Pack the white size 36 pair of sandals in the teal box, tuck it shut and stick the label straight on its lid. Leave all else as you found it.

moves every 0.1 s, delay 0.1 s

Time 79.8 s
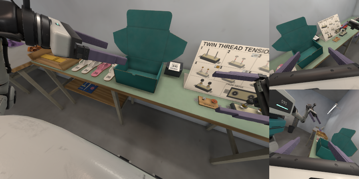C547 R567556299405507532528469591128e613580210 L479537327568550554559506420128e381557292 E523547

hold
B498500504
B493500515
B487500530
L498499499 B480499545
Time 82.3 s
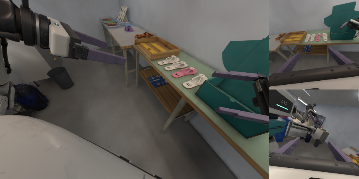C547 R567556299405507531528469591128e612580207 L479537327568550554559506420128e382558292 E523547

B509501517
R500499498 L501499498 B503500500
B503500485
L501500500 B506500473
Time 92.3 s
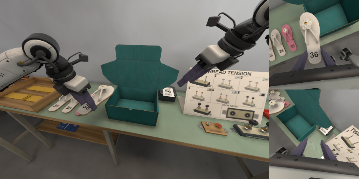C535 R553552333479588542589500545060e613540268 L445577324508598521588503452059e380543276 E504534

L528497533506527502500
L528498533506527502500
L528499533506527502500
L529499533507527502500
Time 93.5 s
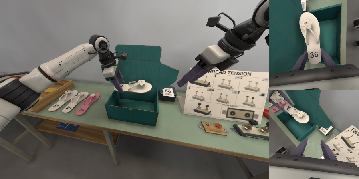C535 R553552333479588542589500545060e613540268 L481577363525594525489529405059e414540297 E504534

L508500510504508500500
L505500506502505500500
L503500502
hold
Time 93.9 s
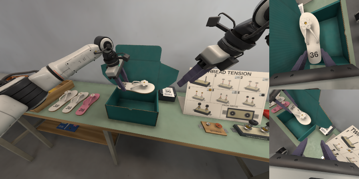C535 R553552333479588542589500545060e613540268 L484577367526593526478532408059e417540298 E504534

hold
L500499500
L500501500
L500512500
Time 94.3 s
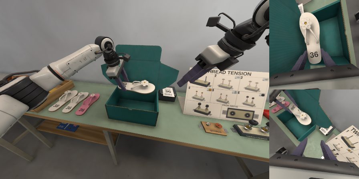C535 R553552333479588542589500545060e613540268 L484577367526593527479532408059e417540298 E504534

L500525500
L500535500500500499500
L500539500
L499541499
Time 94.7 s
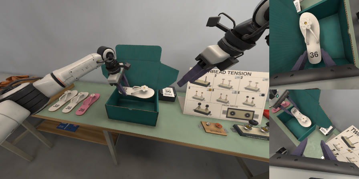C535 R553552333479588542589500545060e613540268 L484591367526593527479533408059e415547297 E504534

L500540499
L500537500
L500532500
L500524500
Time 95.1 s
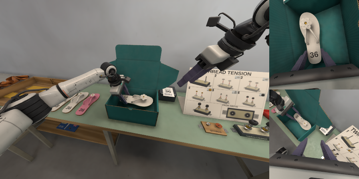C535 R554552333479588542589500545060e613540268 L484608367527593527479533408059e414555295 E504534

L500517500500499500517
L500509500
hold
hold
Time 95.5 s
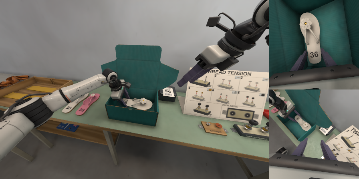C535 R553552333479588542589500545060e613540268 L484612367526593527480533408076e414557295 E504534

hold
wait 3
L499501499
hold
hold
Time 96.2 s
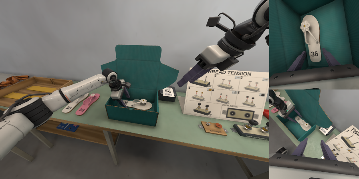C535 R553552333479588542589500545060e613540268 L484612367527593527480533408076e413557295 E504534

hold
L500487500
L500472500
L500456501
L500449500
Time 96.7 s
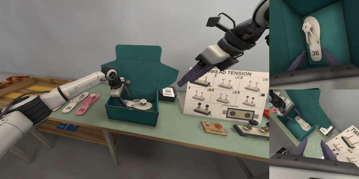C535 R553552333479588542589500545060e613540268 L484604367526593527480533408076e413552296 E504534

L499445500
L494448499499499500500
L478459497498493499500
L462473495496485498508
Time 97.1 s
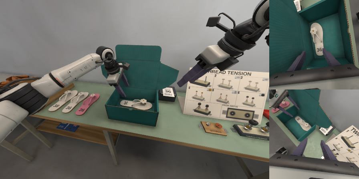C535 R553552333479588542589500545060e613540268 L482581366526593527481532407076e412542296 E504534

L450485493494478497500
L446493493493475496500
L445498493493474496500
L445500492493473497500
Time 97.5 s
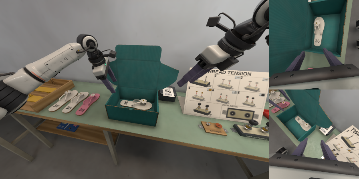C535 R553552333479588542589500545060e613540268 L460576363522594527515524404084e399541291 E504534

L445501492493473497500
L445503492494473497500
L445507493494473497500
L446509493495473497500
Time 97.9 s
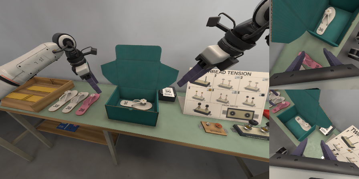C535 R553552333479588542589500545060e613540268 L436576360516595526554514417084e387542283 E504534

L447512493496473497500
L447515492496473497500
L447517493496473497500
L448519493496473497500
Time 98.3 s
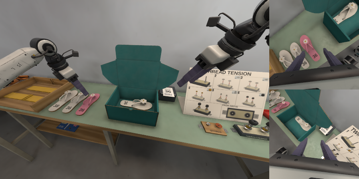C535 R553552333479588542589500545060e613540268 L415581357511596525580506441084e380543276 E504534

L452519493497475498500
L456519494498478498500
L460521496499484499500
L465525498499491500500
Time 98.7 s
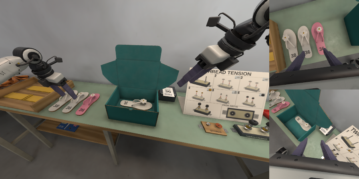C535 R553552333479588542589500545060e613540268 L392591354506597524598500478084e372546267 E504534

L476527501
L486526503
L494520503
L499513503
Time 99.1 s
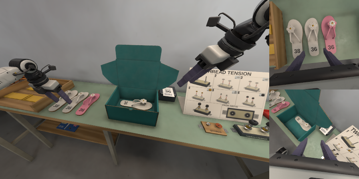C535 R554552333479588542589500545060e613540268 L383602355504597523598500483084e372549265 E504534

L501506502
hold
hold
hold
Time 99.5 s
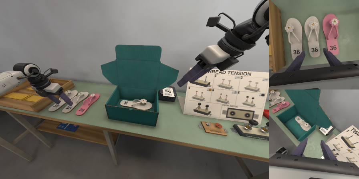C535 R553552333479588542589500545060e613540268 L383604355504597523598500482084e372550265 E504534

hold
L500510503
L501521505
L502526506500499500500
L501522505
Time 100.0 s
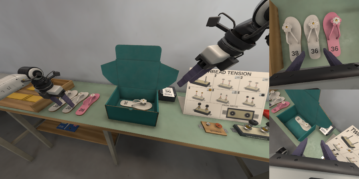C535 R553552333479588542589500545060e613540268 L383611357504597523599500483084e373552266 E504534

L501517504
L500511503
L500506501
hold
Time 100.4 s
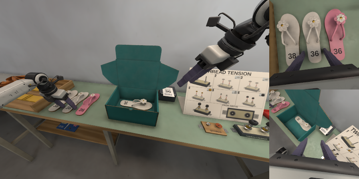C535 R553552333479588542589500545060e613540268 L383617358504597524599500483084e374554267 E504534

hold
L500500500500500500460
L500500500500500500460
L500500500500500500460
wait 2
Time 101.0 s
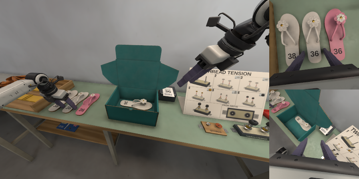C535 R553552333479588542589500545060e613540268 L383617358504597524599500483069e374554267 E504534

L500500500500500499460
L500500500500500499490
L500501500500500500490
L500501500500500500490
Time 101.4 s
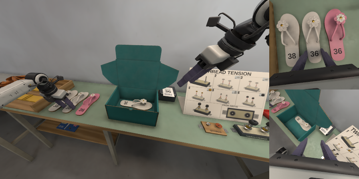C535 R553552333479588542589500545060e613540268 L383617358504597524599500483059e374554267 E504534

hold
hold
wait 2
L499489498
L499477494
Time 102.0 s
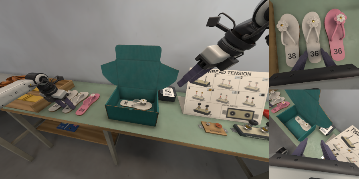C535 R554552333479588542589500545060e613540268 L383615358504597523599500483059e374553267 E504534

L498462491
L498453488
L498448488
L499448487
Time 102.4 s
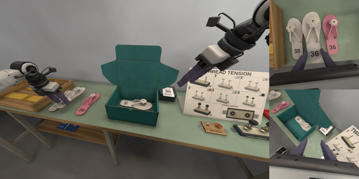C535 R554552333479588542589500545060e613540268 L382597353504597524599500483059e371548264 E504534

L503449487
L510452488500502500500
L527465493498510501500
L544480497496518502500
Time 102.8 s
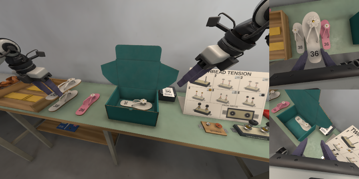C535 R553552333479588542589500545060e613540269 L388577348505597523597500477059e372542266 E504534

L553493499495523502500
L555500501495525501500
L555502501495526500500
L555502501495526500500
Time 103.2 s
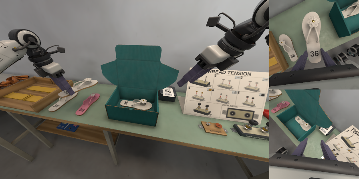C535 R553552333479588542589500545060e613540268 L408575348508599513585500448059e378541274 E504534

Re500500501 L554502501496525499500e522489520
Re502498499 L554503500497525498500e521485517
L554502499497525497500e524487518
L555502499497525497500
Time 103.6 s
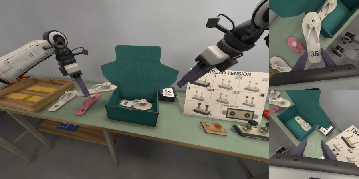C535 R554552333479588542589500545060e613539268 L435577348513599501555494417059e391536286 E504534

L555502499498525496500
L554503498498525495500e532495518
L551503498498524495500e532493515
L549501498498522495500
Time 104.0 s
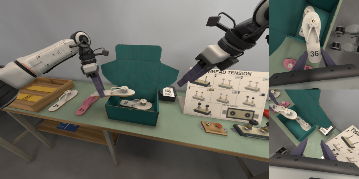C535 R553551333479588542589500545060e613539268 L458578347517598491519487403059e406534294 E504534

L543501498499519495500
L537502498499516495500
L530502499499513496500
L524501499499511497500
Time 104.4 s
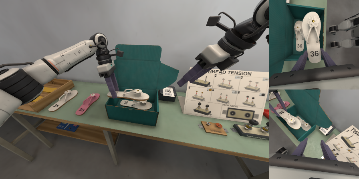C535 R553551333479588542589500545060e613539268 L473578346520597484495485401059e416534297 E504534

L516500499500508497500
L510500499500505498500
L505500500
hold
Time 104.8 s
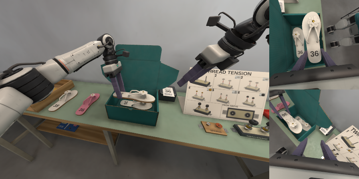C535 R553551333479588542589500545060e613539268 L480579346521596481484484403059e424534299 E504534

hold
L500499500500500499500
L500501500
L499512500
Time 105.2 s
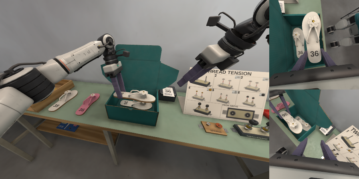C535 R553551333479588542589500545060e613539268 L480579346521596481484484403059e424534299 E504534

L497525500
L497535500
L499539500
L500541500
